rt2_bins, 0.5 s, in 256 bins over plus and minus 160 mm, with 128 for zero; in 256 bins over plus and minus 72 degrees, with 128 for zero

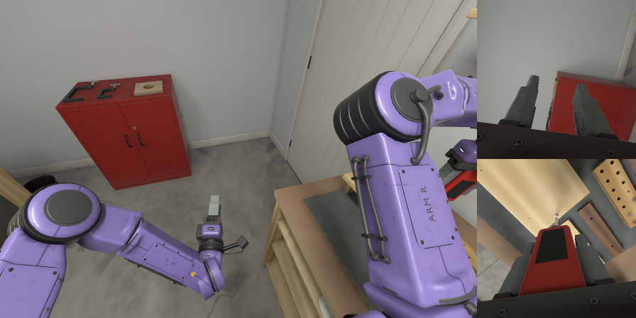R 278 -609 286, 1 -1 -100, -50 -87 0, 46. L 489 -45 127, 96 -26 2, 2 0 -100, 44. Base. Head -15 43. Camera 130 -22 656, 71 -20 -68, -27 -96 0

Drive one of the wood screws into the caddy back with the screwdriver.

0 128 128 121 128 128 128 156 128 128 128 128 128 128 135 128 128 128 128 128
